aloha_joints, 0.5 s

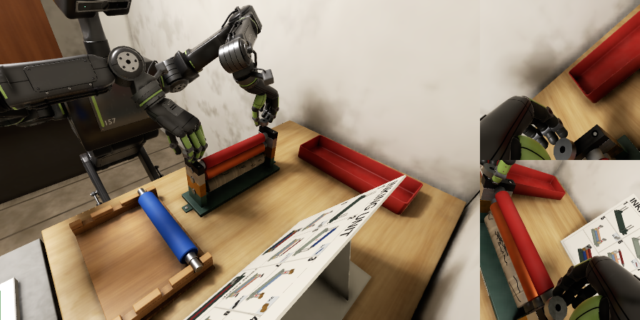R joints 114 23 -90 109 -96 70 -122, 429 35 987, 0 0 -100, 83 56 0, 33, tips 15 23 124, 21 71 125, 4 71 125, -12 72 122, -28 73 109. L joints 138 41 -126 106 97 -109 134, 435 305 990, -1 0 -100, -8 -100 0, 33, tips 15 -23 124, 21 -71 126, 4 -71 125, -12 -71 122, -28 -74 110. Torso joints 284. Base. Camera 867 -193 1321, -59 55 -60, 67 75 3
[2.411, 0.721, -2.202, 1.851, 1.699, -1.894, 2.336, 0.34, 0.015, -0.023, 0.124, 0.021, -0.071, 0.126, 0.004, -0.071, 0.125, -0.012, -0.071, 0.122, -0.028, -0.074, 0.110, 1.997, 0.405, -1.570, 1.907, -1.678, 1.222, -2.137, 0.35, 0.015, 0.023, 0.124, 0.021, 0.071, 0.125, 0.004, 0.071, 0.125, -0.012, 0.072, 0.122, -0.028, 0.073, 0.109, 0.284, 0.000, 0.000, 0.000]

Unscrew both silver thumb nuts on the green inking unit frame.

[2.525, 1.118, -2.157, 2.134, 1.424, -1.472, 1.331, 0.34, 0.015, -0.023, 0.124, 0.021, -0.070, 0.126, 0.004, -0.071, 0.125, -0.012, -0.071, 0.122, -0.028, -0.073, 0.110, 2.148, 0.056, -1.704, 1.689, -1.574, 1.732, -1.092, 0.34, 0.015, 0.023, 0.124, 0.021, 0.072, 0.125, 0.004, 0.072, 0.125, -0.012, 0.072, 0.122, -0.028, 0.073, 0.109, 0.284, 0.000, 0.000, 0.000]
